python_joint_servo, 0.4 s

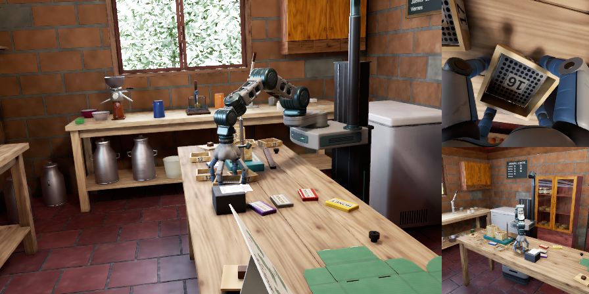R joints -27 -3 58 66 0 55 -17, 641 326 62, 1 0 -100, 68 73 1, 115, tips 0 -67 158, 68 0 158, 0 67 158, -65 0 158. Torso joints 595. Base. Camera 1103 1839 567, -27 -94 -22, -96 29 -5
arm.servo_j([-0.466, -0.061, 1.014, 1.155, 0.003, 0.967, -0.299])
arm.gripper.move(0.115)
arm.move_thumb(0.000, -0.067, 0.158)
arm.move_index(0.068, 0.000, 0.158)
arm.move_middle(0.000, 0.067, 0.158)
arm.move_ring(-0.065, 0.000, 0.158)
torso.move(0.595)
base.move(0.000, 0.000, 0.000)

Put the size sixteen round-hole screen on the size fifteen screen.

arm.servo_j([-0.364, -0.059, 0.756, 1.419, -0.005, 0.963, -0.462])
arm.gripper.move(0.100)
arm.move_thumb(0.000, -0.052, 0.158)
arm.move_index(0.043, 0.000, 0.157)
arm.move_middle(0.000, 0.043, 0.157)
arm.move_ring(-0.041, 0.000, 0.156)
